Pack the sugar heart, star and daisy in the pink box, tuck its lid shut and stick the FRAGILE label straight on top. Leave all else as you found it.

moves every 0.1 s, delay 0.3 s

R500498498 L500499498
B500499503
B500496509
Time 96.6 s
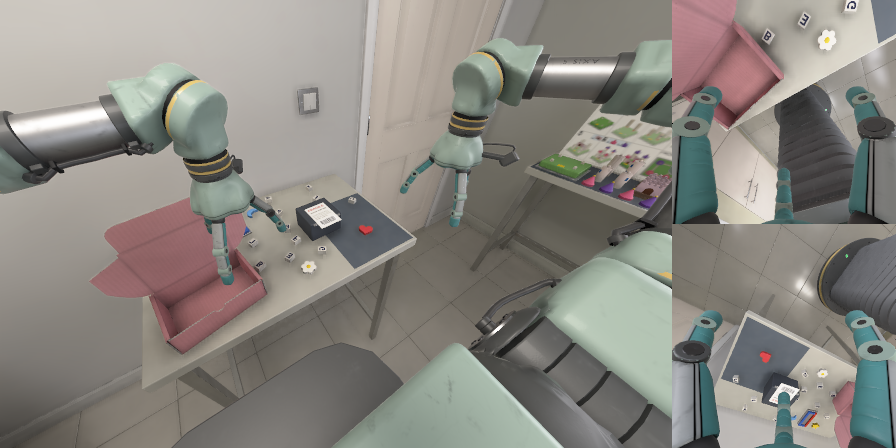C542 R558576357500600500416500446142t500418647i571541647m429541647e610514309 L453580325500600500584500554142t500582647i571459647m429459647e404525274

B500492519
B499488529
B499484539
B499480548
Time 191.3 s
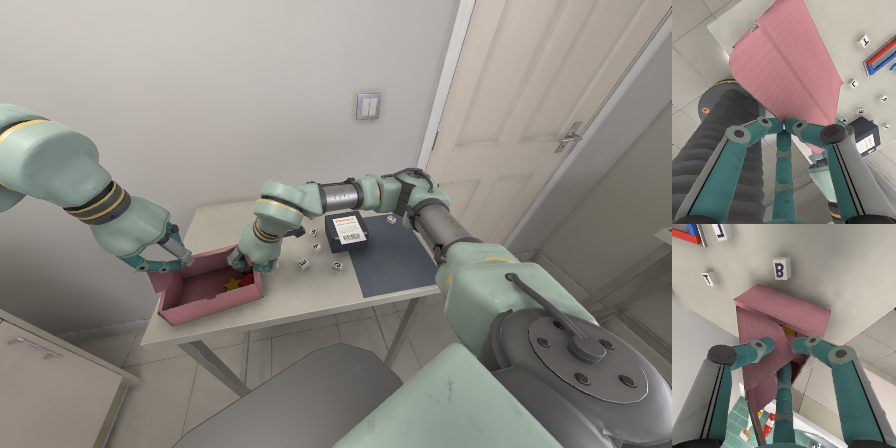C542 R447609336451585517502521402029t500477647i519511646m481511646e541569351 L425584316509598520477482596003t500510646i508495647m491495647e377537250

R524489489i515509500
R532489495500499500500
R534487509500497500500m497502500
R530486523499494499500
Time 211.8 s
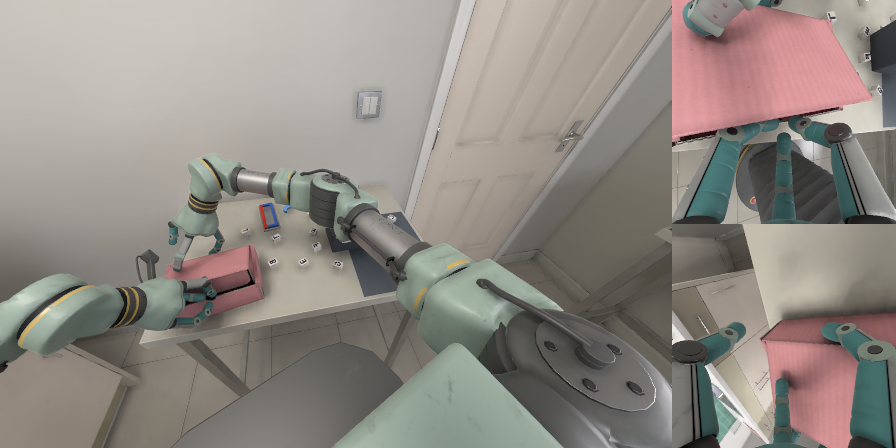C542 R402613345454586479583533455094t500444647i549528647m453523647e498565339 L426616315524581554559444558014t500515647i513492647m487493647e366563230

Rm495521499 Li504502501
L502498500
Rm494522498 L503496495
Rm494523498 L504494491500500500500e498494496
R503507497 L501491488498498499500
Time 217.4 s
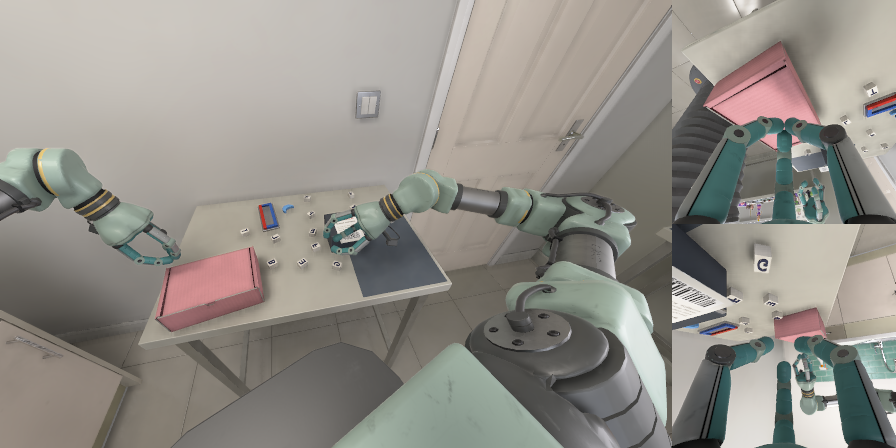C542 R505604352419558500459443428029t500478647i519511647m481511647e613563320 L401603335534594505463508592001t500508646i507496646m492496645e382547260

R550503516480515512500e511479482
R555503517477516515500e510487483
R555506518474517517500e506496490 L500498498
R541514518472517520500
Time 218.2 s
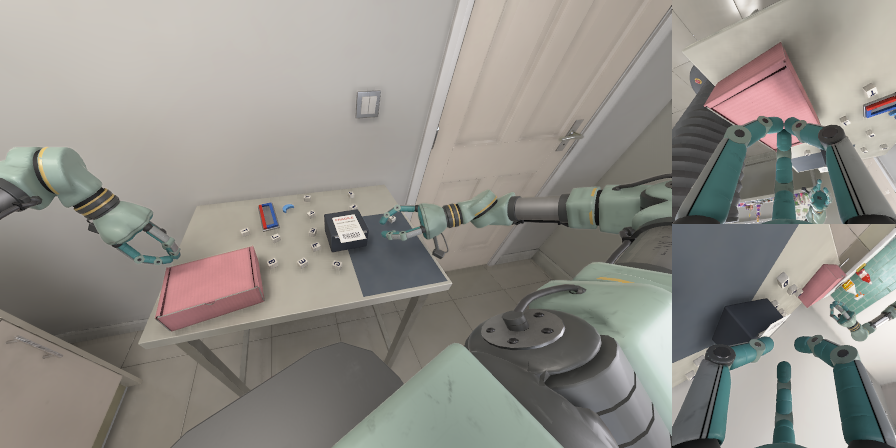C542 R535609365405531508468406485029t500478647i519511647m481511647e621551310 L401602335534594505463508592003t500509647i508496647m492495647e382546261

R483509500
R492501498
hold
hold
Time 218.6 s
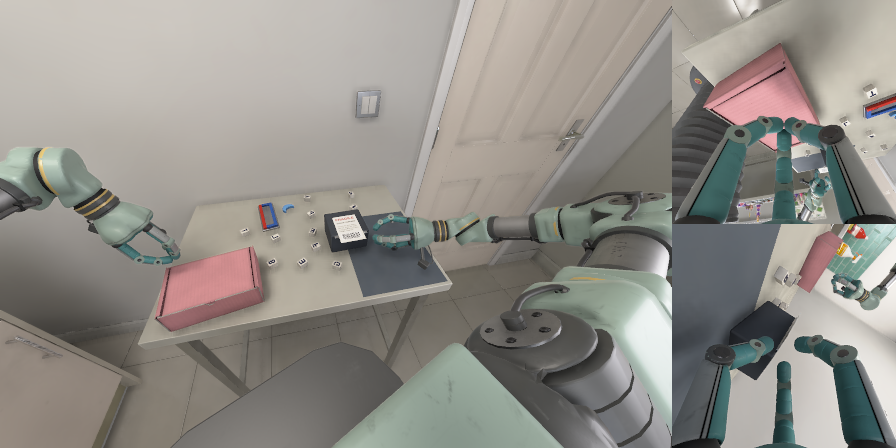C542 R528617367403522511478402503029t500478647i519511647m481511647e617560315 L401602335534594505463508592003t500509647i508496647m492495647e383546260

hold
hold
hold
R499498498
R498498498 L499499497
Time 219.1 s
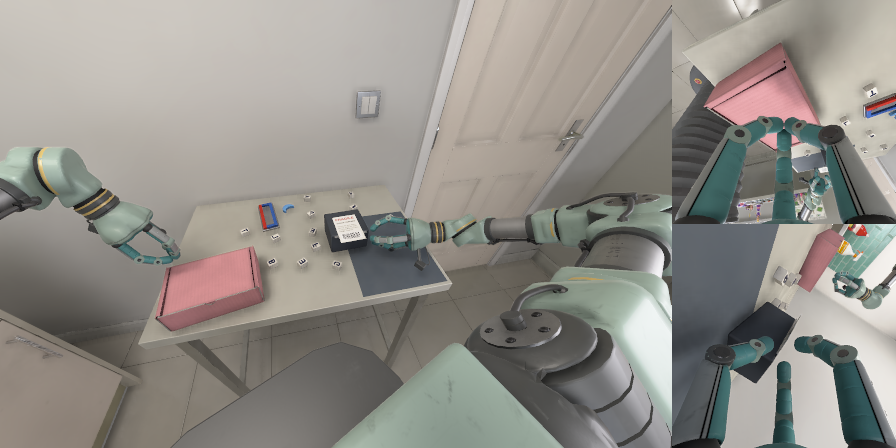C542 R528617367403522512478402503029t500478647i519511647m481511647e617560315 L401602335534594505463508592003t500509647i508496647m492495647e382546261

R498498498 L498499496
R498498498
hold
hold
hold
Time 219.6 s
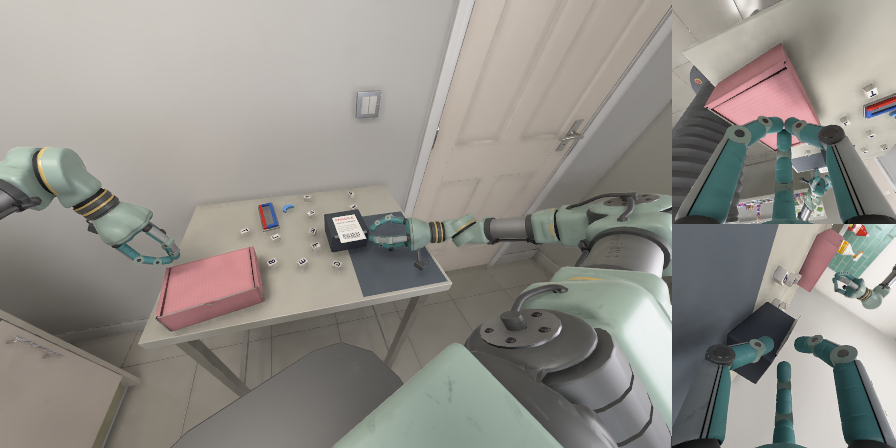C542 R527617367403522512478402503029t500478647i519511647m481511647e617560315 L401602335534594505463508592003t500509647i508496647m492495647e382546260

R497499498
R493498499
R487498499499499500500
R482498500
R480498500
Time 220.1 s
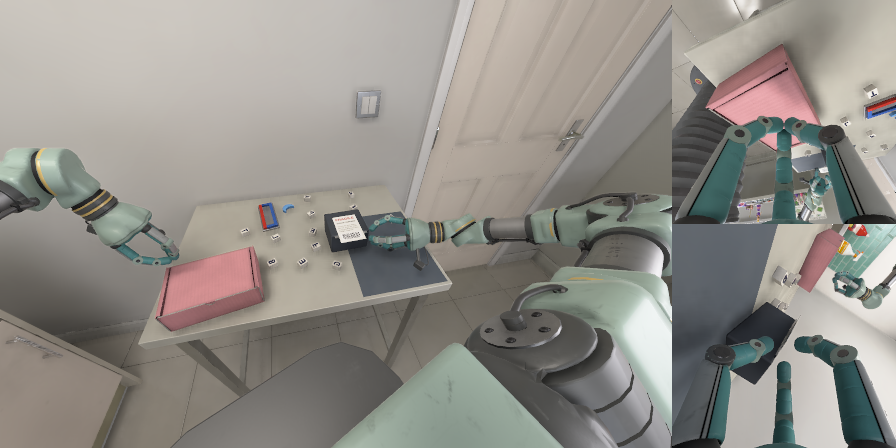C542 R526617367403522511478402503029t500478647i519511647m481511647e617560315 L401602334534594505463508592003t500509647i508496647m492495647e382546260

R480498501
R484498501
R488498500
R493499499
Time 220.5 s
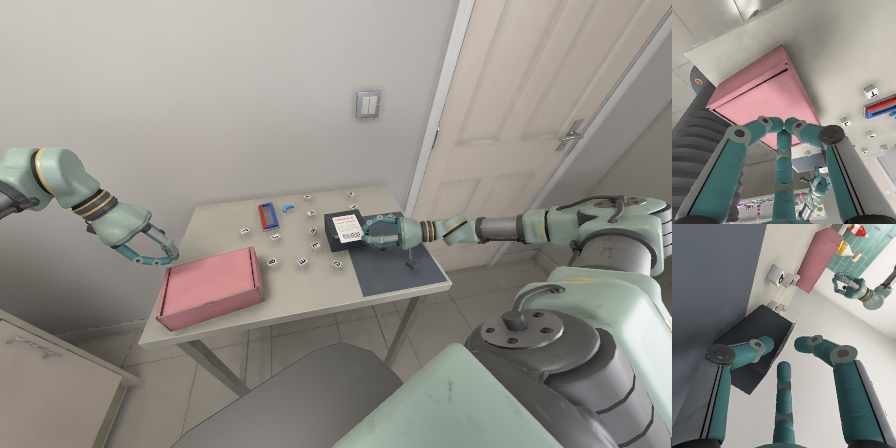C542 R520617367403522510478403503029t500478647i519511647m481511647e615563317 L401602334534594505463508592003t500509647i508496647m492495647e382546260

hold
hold
Rt500504500i496497500m504498500
Rt500505500i495497500m505497500
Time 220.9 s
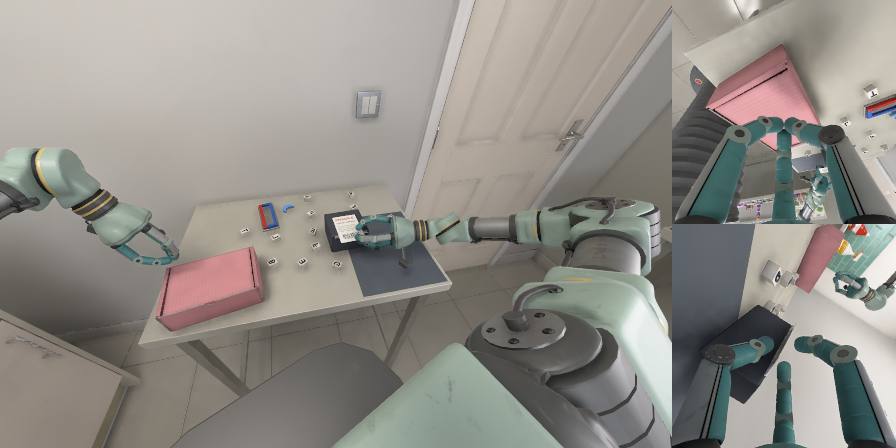C542 R517617368403522510478402503029t500478647i519511647m481511647e614565318 L401602334534594505463508592003t500509647i508496647m492495647e382546260

Rt500505500
Rt500505500i495497500m505497500
Rt500505500i495497500m505497500
Rt500505500i495497500m505497500
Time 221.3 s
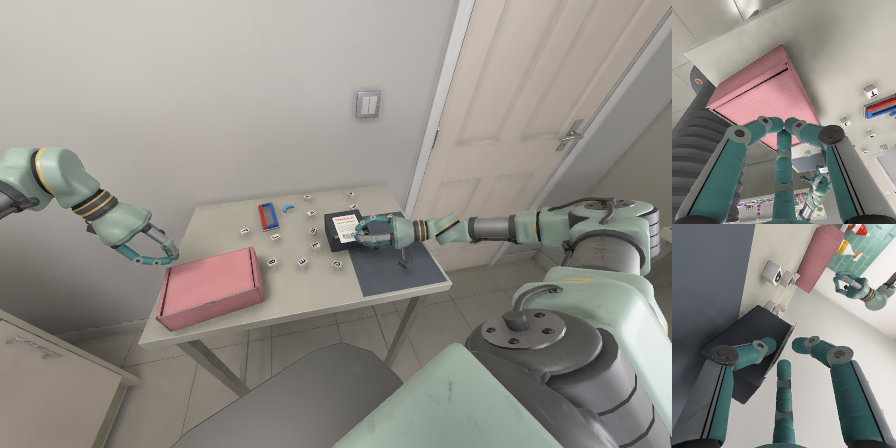C542 R517617368403522510478403503020t500482647i515509647m485509647e614565318 L401602334534594505463508592003t500509647i508496647m492495647e382546260

Rt500505500i495497500m505497500
Rt500505500i495497500m505497500
Rt500505500i495497500m505497500
Rt500505500i495497499m506497499
